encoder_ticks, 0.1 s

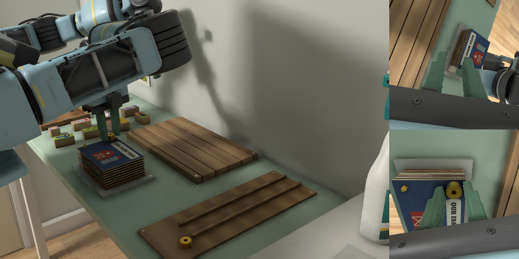R joints 132 0 -103 97 -81 76 -9, 413 78 859, 1 1 -100, 97 23 1, 27. L joints 118 28 -70 74 120 -93 159, 550 80 993, -31 -55 -77, -87 -16 47, 24. Torso joints 348. Base. Camera 40 -853 1278, 52 76 -39, 81 -58 -5
3546,2052,881,3146,1126,2915,1940,27,3388,2362,1247,2887,3411,986,3858,24,348,0,0,2048

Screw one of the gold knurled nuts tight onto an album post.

3540,2052,892,3145,1118,2930,1612,27,3390,2362,1247,2887,3412,984,3859,24,346,0,0,2048
